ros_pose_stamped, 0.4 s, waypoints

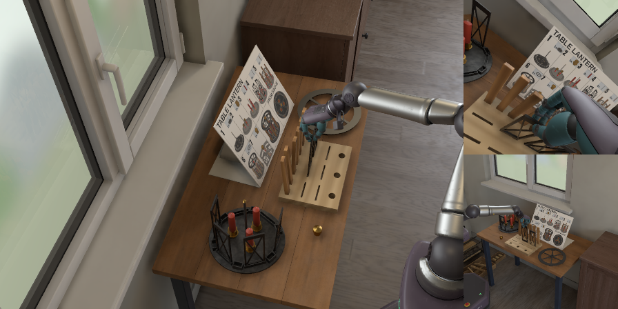R 491 -411 197, 0 0 -100, 100 -2 0, 0, tips 15 39 124, 24 53 126, 7 54 124, -10 40 62, -21 40 56. Base. Camera 315 852 1631, 22 -60 -77, -96 -28 -5
pose: {position: {x: 0.4912, y: -0.4111, z: 0.1969}, orientation: {x: 0.715, y: 0.699, z: 0.001, w: 0.000}}
gripper: {position: 0.0002}
thumb: {thumb_x: 0.0149, thumb_y: 0.0385, thumb_z: 0.1243}
index: {index_x: 0.0240, index_y: 0.0533, index_z: 0.1257}
middle: {middle_x: 0.0067, middle_y: 0.0542, middle_z: 0.1244}
ring: {ring_x: -0.0102, ring_y: 0.0399, ring_z: 0.0624}
little: {little_x: -0.0211, little_y: 0.0397, little_z: 0.0565}
base: {forward: 0.0000, left: 0.0000, turn_left: 0.000}

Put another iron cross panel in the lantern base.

pose: {position: {x: 0.4905, y: -0.3575, z: 0.2245}, orientation: {x: 0.760, y: 0.650, z: 0.001, w: -0.001}}
gripper: {position: 0.0000}
thumb: {thumb_x: 0.0160, thumb_y: 0.0531, thumb_z: 0.1194}
index: {index_x: 0.0219, index_y: 0.0446, index_z: 0.1222}
middle: {middle_x: 0.0061, middle_y: 0.0485, middle_z: 0.1217}
ring: {ring_x: -0.0101, ring_y: 0.0411, ring_z: 0.0584}
little: {little_x: -0.0211, little_y: 0.0402, little_z: 0.0537}
base: {forward: -0.0001, left: 0.0001, turn_left: 0.000}
